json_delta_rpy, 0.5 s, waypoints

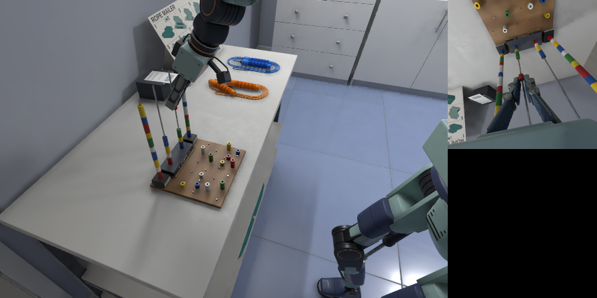R 685 -209 985, 49 -11 -86, 24 97 1, 12. Camera 482 362 1379, 9 -71 -70, -99 -11 -1

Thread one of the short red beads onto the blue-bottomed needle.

{"arm": {"position": {"x": 0.0, "y": 0.0, "z": -68.0}, "rotation": {"roll": 0.0, "pitch": -0.1, "yaw": 0.0}, "grip": 0.07}}
